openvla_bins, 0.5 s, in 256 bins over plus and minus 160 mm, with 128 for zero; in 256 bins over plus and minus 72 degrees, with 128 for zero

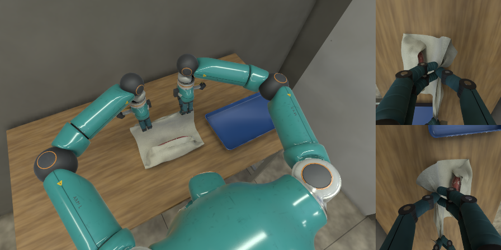R -19 -65 882, -7 56 82, 43 76 -48, 0, tips 0 -6 146, 12 5 147, -12 4 147. L -173 -3 845, -1 52 86, -43 -77 46, 0, tips 0 3 146, 12 -9 146, -12 -7 147. Base. Camera 869, 4 -54 -84

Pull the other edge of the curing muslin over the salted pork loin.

162 195 98 129 128 127 0 128 128 128 128 128 128 128 128 128 161 191 98 128 128 128 0 128 128 128 128 128 128 128 128 128 128 128 128
